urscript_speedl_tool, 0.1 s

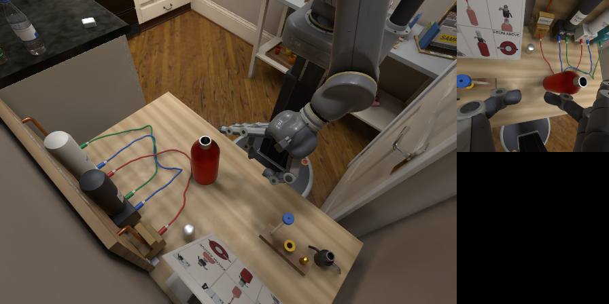R 119 530 301, -48 87 -15, -65 -23 73, 39, tips 0 -32 158, 30 125 157, 0 30 160, -30 119 162. Camera 792, 7 84 54, 100 -8 0

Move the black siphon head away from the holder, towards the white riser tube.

speedl(in_tool([-0.085, -0.258, -0.020, 0.07, -0.08, -0.02]), a=5)
rq_move(190)
set_thumb([0.000, 0.000, 0.000])
set_index([0.000, 0.000, 0.000])
set_middle([0.000, 0.000, 0.000])
set_ring([0.000, 0.000, 0.000])
